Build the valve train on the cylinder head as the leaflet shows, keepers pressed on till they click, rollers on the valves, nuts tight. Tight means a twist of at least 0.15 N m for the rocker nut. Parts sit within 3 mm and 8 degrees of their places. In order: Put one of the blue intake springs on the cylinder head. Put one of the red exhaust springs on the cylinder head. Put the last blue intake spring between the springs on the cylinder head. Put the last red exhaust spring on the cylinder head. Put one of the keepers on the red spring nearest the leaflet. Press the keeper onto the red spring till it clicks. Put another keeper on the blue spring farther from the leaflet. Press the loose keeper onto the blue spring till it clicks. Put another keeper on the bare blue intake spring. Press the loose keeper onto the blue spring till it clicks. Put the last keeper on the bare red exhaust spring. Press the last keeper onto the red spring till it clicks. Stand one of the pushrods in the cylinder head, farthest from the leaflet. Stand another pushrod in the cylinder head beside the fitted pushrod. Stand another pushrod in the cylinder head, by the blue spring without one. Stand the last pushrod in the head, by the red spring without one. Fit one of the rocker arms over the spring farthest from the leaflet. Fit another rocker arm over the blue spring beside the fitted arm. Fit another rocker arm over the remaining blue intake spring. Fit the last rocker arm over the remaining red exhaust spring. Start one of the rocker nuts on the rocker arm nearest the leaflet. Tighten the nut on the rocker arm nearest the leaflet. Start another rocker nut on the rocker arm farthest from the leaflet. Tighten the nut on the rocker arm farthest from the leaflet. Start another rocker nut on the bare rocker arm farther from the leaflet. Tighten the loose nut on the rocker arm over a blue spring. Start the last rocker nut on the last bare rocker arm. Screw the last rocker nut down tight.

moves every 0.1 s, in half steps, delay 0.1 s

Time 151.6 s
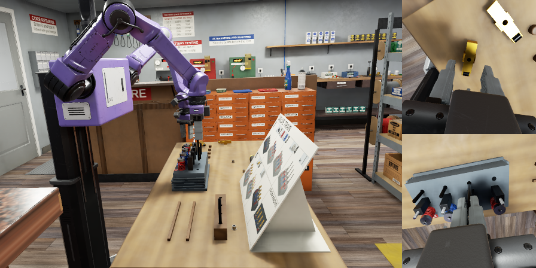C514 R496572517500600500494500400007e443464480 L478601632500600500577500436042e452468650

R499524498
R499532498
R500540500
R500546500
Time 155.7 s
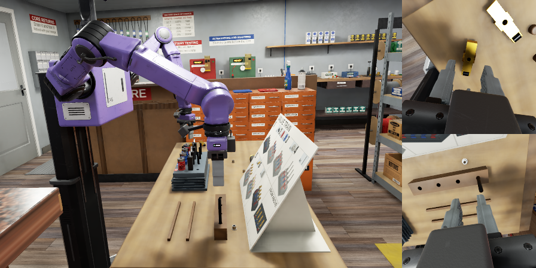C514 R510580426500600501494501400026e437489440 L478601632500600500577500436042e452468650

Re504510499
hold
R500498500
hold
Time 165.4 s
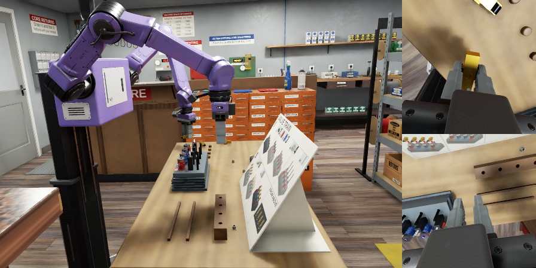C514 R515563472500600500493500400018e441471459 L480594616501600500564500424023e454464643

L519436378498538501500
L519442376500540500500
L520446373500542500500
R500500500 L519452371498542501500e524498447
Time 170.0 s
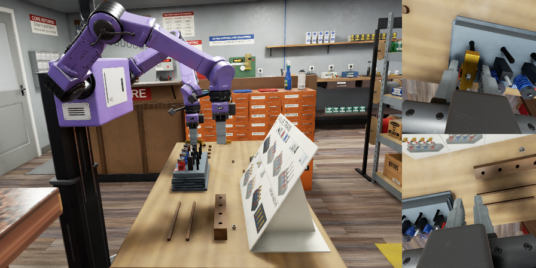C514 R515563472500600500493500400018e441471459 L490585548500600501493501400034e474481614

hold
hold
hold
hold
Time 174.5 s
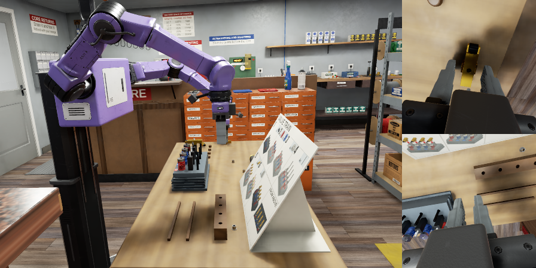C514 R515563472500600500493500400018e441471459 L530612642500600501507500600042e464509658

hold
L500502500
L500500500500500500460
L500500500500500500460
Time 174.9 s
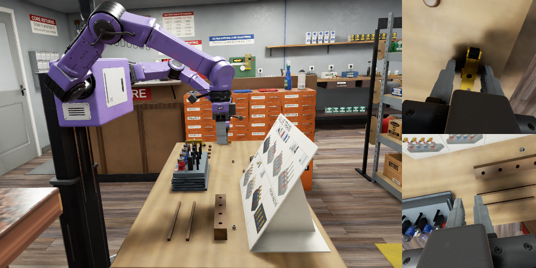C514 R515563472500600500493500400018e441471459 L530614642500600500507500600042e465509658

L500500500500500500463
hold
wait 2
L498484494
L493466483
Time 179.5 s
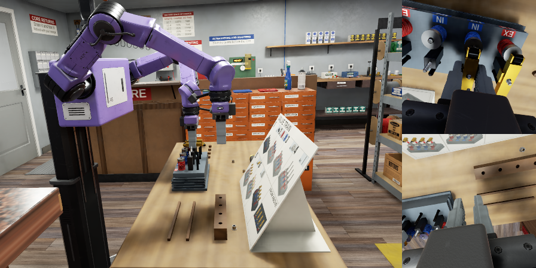C514 R515563472500600500493500400018e441472459 L490585533500600500506500600023e477489605

hold
hold
R495500482 L500500500500500500511
R489500459
R478500421
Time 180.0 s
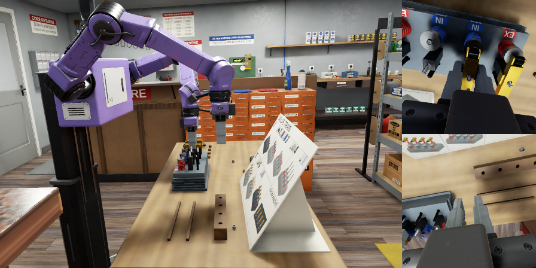C514 R515563471500600500493500400018e440471457 L490585533500600500506500600034e477489605

R470500392
R462498373e455510434 L499500498
R463500371e453514435 L499498498
R466500390e461514447 L500484500
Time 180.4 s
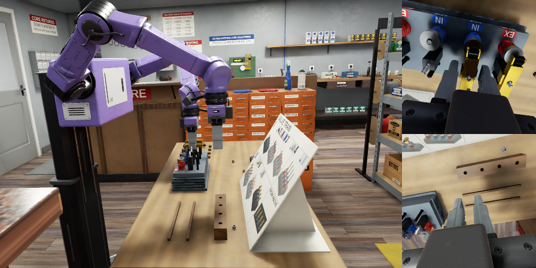C514 R510563453500600500493500400018e433473448 L490585533500600500506500600034e477489605

R475500418e472512463 L501464504500502500500
R486500454 L501436519500506500500
R493500478 L504422541500512500500
L506432576500524500500
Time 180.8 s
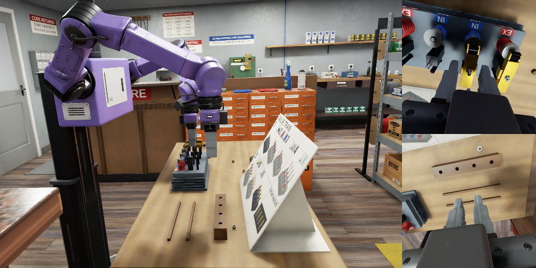C514 R506563440500600501493501400018e429474443 L490579534500600500508500600034e475485609

R500498500 L508456608500534500508
L508484630501542502500
L510502639501544502500
L510514639501546502500
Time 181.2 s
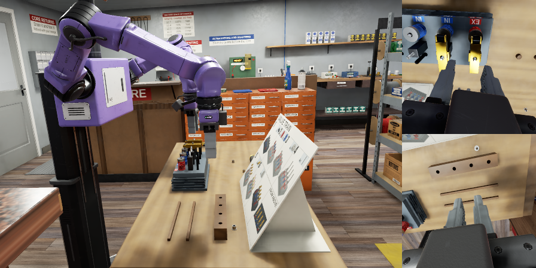C514 R506563440500600500493500400018e429474443 L491571551500600500527500596042e472480627

L510522639500546500500e461500609
L509528637502546499500
L509532637502544499500
L509536637503544501500
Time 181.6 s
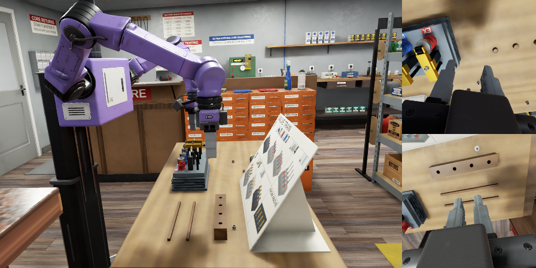C514 R506563440500600500493500400018e430474443 L493575574500600499551500586042e465481645

L510538636503544501500
L510542636503544501500
L509544634501544502500
L509546634501544502500
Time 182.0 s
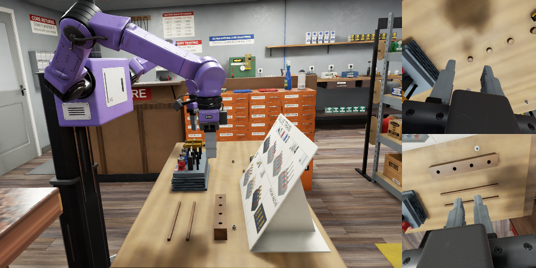C514 R506563440500600500493500400018e430474443 L495581596500600500571500571042e455485660

L509548634502544499500
L508552633502544499500
L508556630502542499500
L509560627503540501500
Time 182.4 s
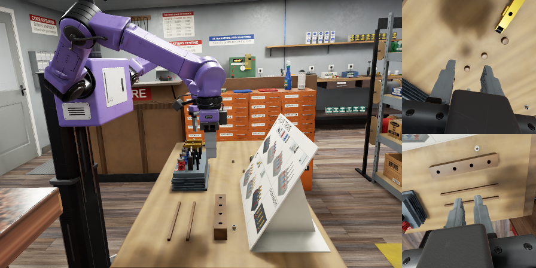C514 R506563440500600500493500400018e430474443 L496587615501600499584500554042e447490669

L508562618503538501500
L505556593503530501500
L503546565503520501500
L500530536503510501500
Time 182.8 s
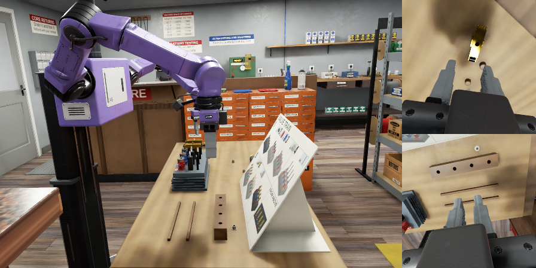C514 R506563440500600500493500400018e430474443 L498598635500600499595500533042e440497676

hold
hold
hold
L500500500
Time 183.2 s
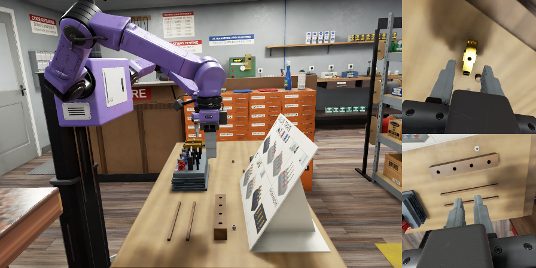C514 R506563440500600500493500400018e430474443 L498601639500600501595500530042e440498676

hold
L500504500
L499514503
L499526503
L501536502
L500544500
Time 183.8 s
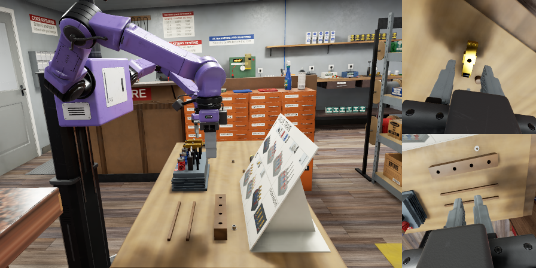C514 R506563440500600500493500400018e430474443 L498604639500600501595500530042e442499675

L500546500
L500546500
L500538500
L500528500499500498500
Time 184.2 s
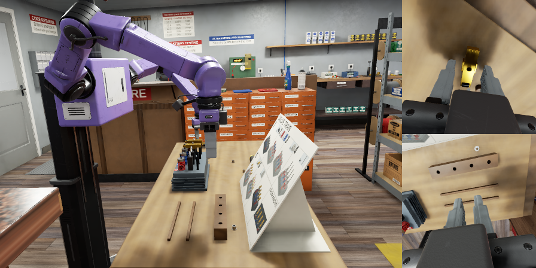C514 R506563440500600500493500400018e430474443 L498611639500600501595500530042e446501673

hold
hold
hold
L500500500500500500460
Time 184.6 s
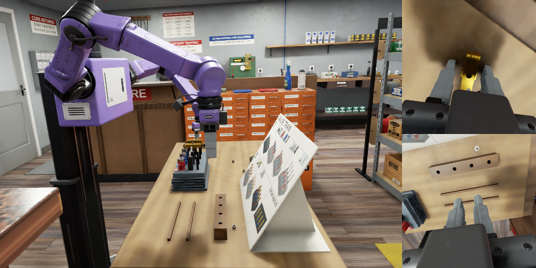C514 R506563440500600500493500400018e430474443 L498614639500600500595500530042e447501673

L500500500500500500460
L500500500500500500466
hold
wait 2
R505500518 L500490500
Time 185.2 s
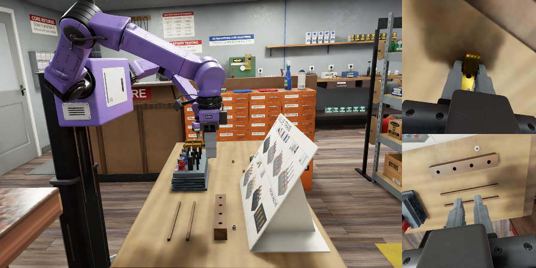C514 R506563440500600500493500400018e430474443 L498614639500600500595500530023e447501673

R512500543 L500478500
R522500579 L500456500
R529500606 L498442501
R535500626 L500444500
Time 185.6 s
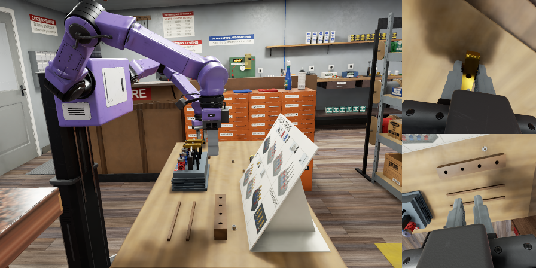C514 R509563447500600500493500400018e432473445 L498610639501600500595499530023e445501674

R536498631e544494562 L500456500
R531498610e538498552 L500474500
R523500584
R513500547
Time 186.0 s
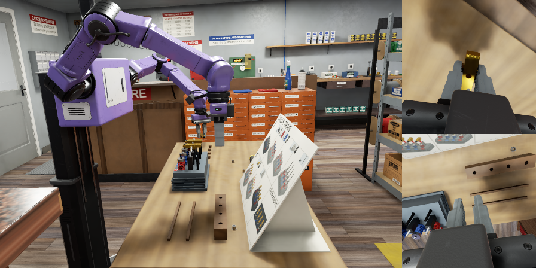C514 R515563469500600500493500400018e440472457 L498602639500600500595500530023e440499676

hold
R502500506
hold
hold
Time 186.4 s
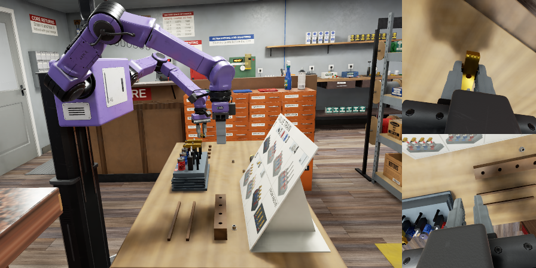C514 R515563472500600500493500400018e441471458 L498602639500600500595500530023e440499676

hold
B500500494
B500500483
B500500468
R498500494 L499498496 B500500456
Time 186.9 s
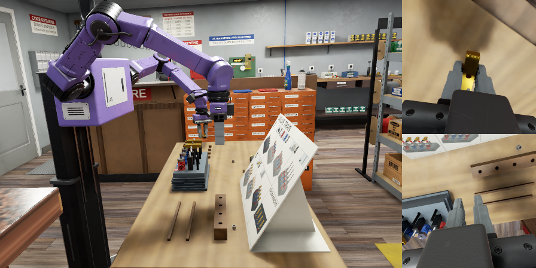C514 R512563467500600500489500401018e437472456 L501603634500600500597500526023e445499674

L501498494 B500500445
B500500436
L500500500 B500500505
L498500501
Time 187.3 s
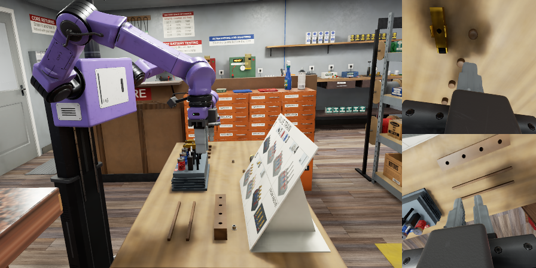C514 R499564448500600501476501403018e423471449 L511602616500600501599499513000e461498664

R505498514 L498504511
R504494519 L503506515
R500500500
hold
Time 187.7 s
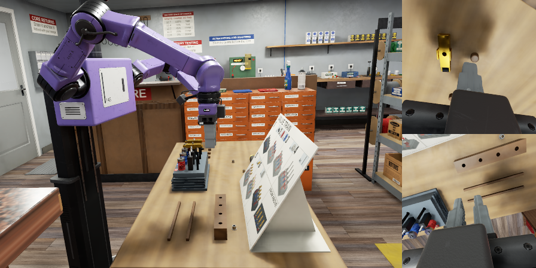C514 R506563460500600499483499402018e431472453 L506603627500600499598500520000e453499669

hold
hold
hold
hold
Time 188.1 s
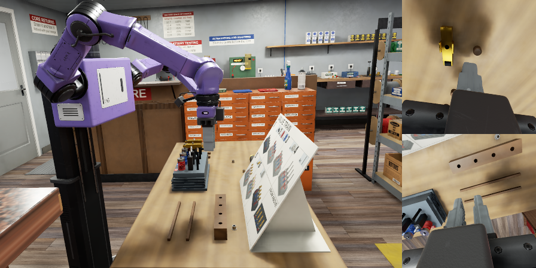C514 R506563457500600500482500402018e430472452 L506602626500600500598500519000e453499669

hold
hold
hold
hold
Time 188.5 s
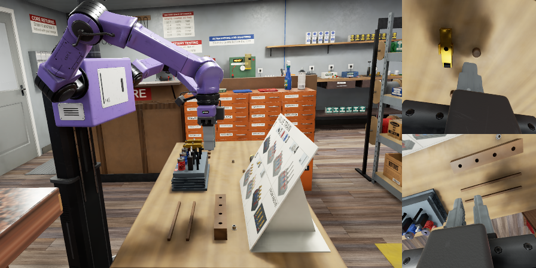C514 R506563457500600500482500402018e430472452 L506602625500600500598500519000e453499669

hold
L501500504504488502500
L498498504511472505540
L497498507520446508540
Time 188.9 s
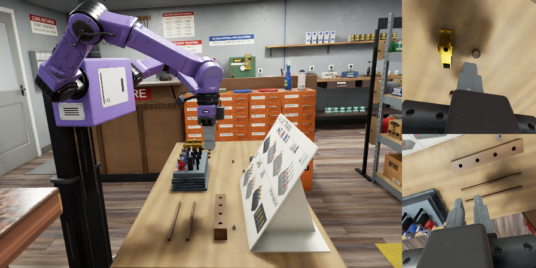C514 R506563458500600500482500402018e430472452 L506602626499600502597500525015e454498668

L495500511529424514540
L493502514533408521540
L490502514534400525533
L487502509530398530500
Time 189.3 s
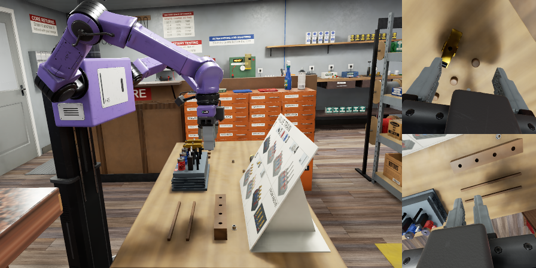C514 R506563457500600500482500402018e430472452 L505603628484598516574501567088e463495660

L486502505525398534500
L486502500519398538500
L487502499514398541500
L488502496507400542500
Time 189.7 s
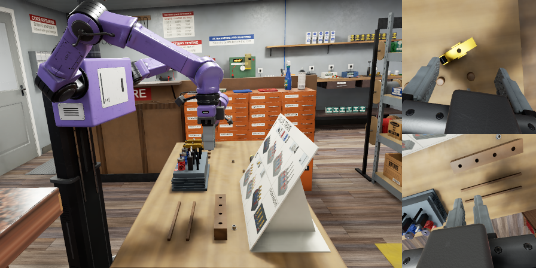C514 R506563457500600500482500402018e430472452 L503603629456589510523501597088e471499653

L489502495503404539500
L493502493498422533500
L494502495497442524500
L498502497497466514500
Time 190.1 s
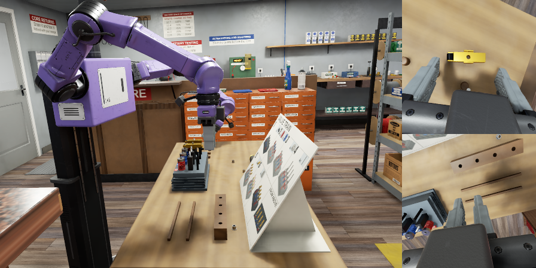C514 R506563458500600500482500402018e430472452 L501603628440579487479500598088e472504652

L499500498
hold
hold
L499500498499490498500
